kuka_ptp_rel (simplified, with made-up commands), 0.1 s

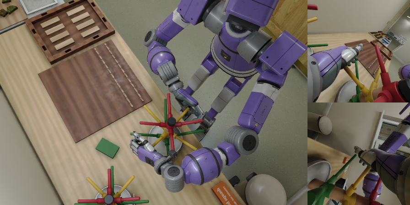R joints 43 24 -39 130 60 -54 -95, 395 92 153, 73 57 -38, -62 79 1, 0, tips 64 95 79, 23 80 105, 4 84 111, -13 78 106. L joints 89 23 -53 51 113 -85 -1, 549 37 166, -68 -52 -52, -68 71 19, 0, tips 65 -96 80, 23 -81 105, 5 -84 111, -13 -78 106. Torso joints 458. Base. Camera 817 237 1266, -32 -25 -92, -72 69 6

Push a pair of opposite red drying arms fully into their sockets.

R: PTP_REL {A1 2.55, A2 1.68, A3 1.21, A4 0.19, A5 7.75, A6 -2.27, A7 -2.88}
L: PTP_REL {A1 -1.41, A2 2.88, A3 1.56, A4 4.12, A5 2.77, A6 3.99, A7 0.42}
